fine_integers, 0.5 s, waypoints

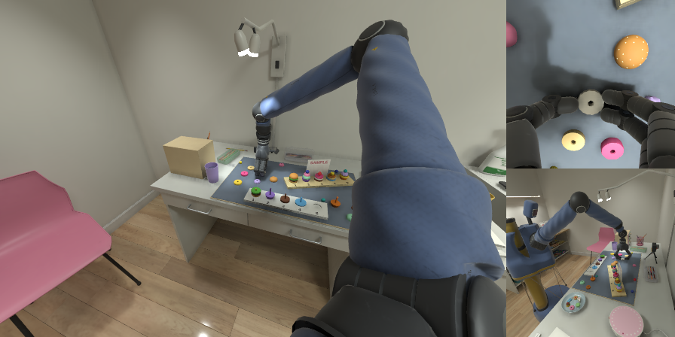R 745 -596 12, 0 0 -100, -57 82 0, 32, tips 0 -29 158, 15 26 160, -15 26 160. Base. Head -37 31. Camera 127 -61 533, 68 -52 -52, -60 -80 0
74458,-59561,1169,9321,-29991,-37,3226,0,-2894,15819,1517,2568,15996,-1517,2594,16002,0,0,0,-6495,5401

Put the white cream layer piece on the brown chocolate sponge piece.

72890,-59059,4995,9322,-29992,-31,1706,0,-2605,15795,1517,2243,15933,-1517,2270,15940,2,-2,2,-6467,5419
